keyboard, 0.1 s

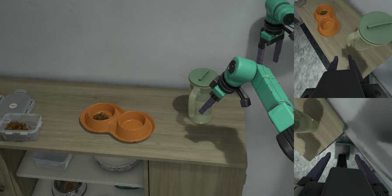R 418 935 1344, 0 100 0, 79 0 61, 80. L 179 980 1155, -38 88 28, 63 2 77, 32. Camera 2188, -1 63 78, 100 2 0

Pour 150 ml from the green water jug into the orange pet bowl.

L> d5 r8 w6 i2 q1 j2 x5
